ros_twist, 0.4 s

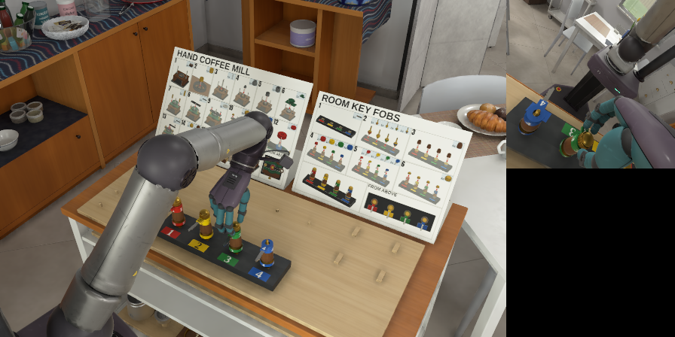R 479 28 948, -1 1 -100, -99 -17 0, 30, tips 15 24 124, 24 69 125, 7 69 125, -10 40 66, -21 39 60. Base. Camera -104 -610 1783, 56 55 -61, 69 -72 -1

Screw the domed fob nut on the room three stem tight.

twist: {linear: {x: 0.000, y: 0.000, z: 0.000}, angular: {x: 0.00, y: 0.00, z: 0.00}}
gripper: {position: 0.021}
thumb: {thumb_x: 0.000, thumb_y: 0.012, thumb_z: 0.000}
index: {index_x: 0.000, index_y: -0.009, index_z: 0.000}
middle: {middle_x: 0.000, middle_y: -0.010, middle_z: 0.000}
ring: {ring_x: 0.000, ring_y: 0.000, ring_z: 0.000}
little: {little_x: 0.000, little_y: 0.000, little_z: 0.000}
cmd_vel: {linear: {x: 0.000, y: 0.000}, angular: {z: 0.000}}
